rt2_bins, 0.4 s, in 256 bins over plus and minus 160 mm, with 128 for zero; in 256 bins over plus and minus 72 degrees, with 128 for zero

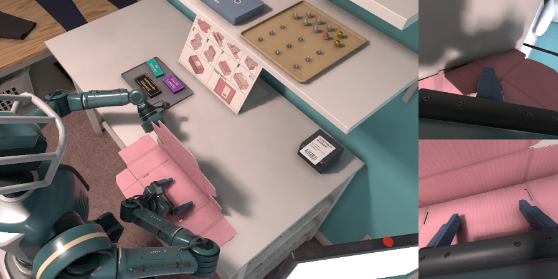R 415 -86 817, 87 1 -49, 1 -100 0, 110. L 486 86 859, -1 -83 -56, 1 -56 83, 0. Base. Camera 138 -610 1965, 36 45 -81, 79 -62 0

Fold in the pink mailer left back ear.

0 129 128 128 128 134 129 1 138 150 114 139 128 142 255 128 128 128
